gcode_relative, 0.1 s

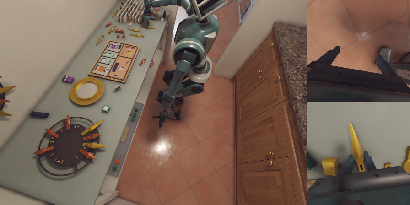R 483 -367 812, 0 1 -100, -11 99 1, 33. L 96 375 295, -1 1 -100, 0 -100 -1, 110. Base. Camera 98 902 1664, 9 -47 -88, -96 -27 5

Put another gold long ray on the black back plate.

T1 G91 G1 X0.0 Y-0.1 Z6.0 A0.0 B0.0 C0.0 S22.6
